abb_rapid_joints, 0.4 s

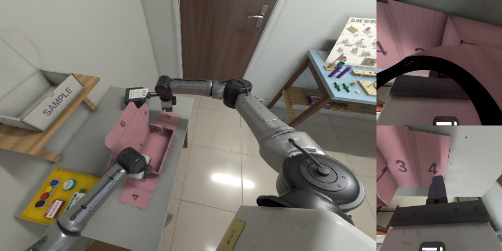R joints 67 45 -74 80 74 -87 -9, 596 -326 61, 0 0 -100, 66 -75 0, 0. L joints 66 16 -89 98 66 -88 110, 445 -13 16, 0 0 -100, 45 -89 0, 3. Torso joints 307. Base. Camera 205 -51 641, 34 -39 -85, -75 -66 0
T_ROB_R: MoveAbsJ [67.1,44.8,-73.9,79.5,74.3,-87.0,-8.7], vmax, fine, tool0;
T_ROB_R: g_MoveTo 0.0;
T_ROB_L: MoveAbsJ [65.9,15.7,-89.3,98.4,66.1,-87.6,109.6], vmax, fine, tool0;
T_ROB_L: g_MoveTo 2.5;
Set_torso [307.2];
Set_base [0.0,0.0,0.0];

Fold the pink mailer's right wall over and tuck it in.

T_ROB_R: MoveAbsJ [64.9,43.0,-73.0,71.0,72.6,-83.8,-1.4], vmax, fine, tool0;
T_ROB_L: MoveAbsJ [65.5,15.5,-89.6,98.1,65.7,-87.2,109.6], vmax, fine, tool0;
T_ROB_L: g_MoveTo 0.1;
Set_base [-0.1,-0.1,0.0];
